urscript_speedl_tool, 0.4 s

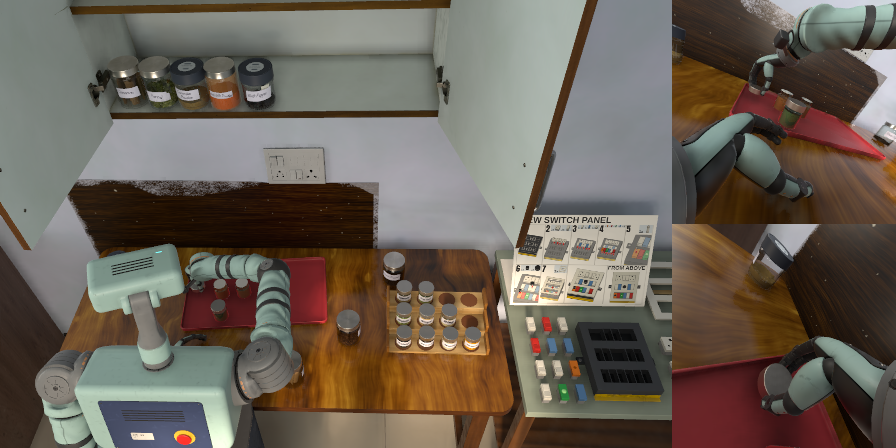R -522 1510 1164, 0 100 0, -61 0 79, 39, tips 12 12 104, 18 64 105, 3 63 105. L -462 1518 924, 92 34 21, 23 0 -97, 66, tips 13 0 104, 18 -78 106, 4 -78 106. Base. Camera 2267, -3 73 69, 100 4 0

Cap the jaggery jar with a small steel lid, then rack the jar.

speedl(in_tool([-0.055, -0.068, -0.165, 0.00, 0.00, -0.43]), a=5) # right
rq_move(176) # right
set_thumb([0.000, 0.000, 0.000]) # right
set_index([0.000, 0.000, 0.000]) # right
set_middle([0.000, 0.000, 0.000]) # right
speedl(in_tool([0.000, 0.000, -0.001, 0.00, 0.00, 0.00]), a=5) # left
rq_move(47) # left
set_thumb([0.000, 0.000, 0.000]) # left
set_index([0.000, 0.000, 0.000]) # left
set_middle([0.000, 0.000, 0.000]) # left
set_base([0.000, 0.000, 0.000])
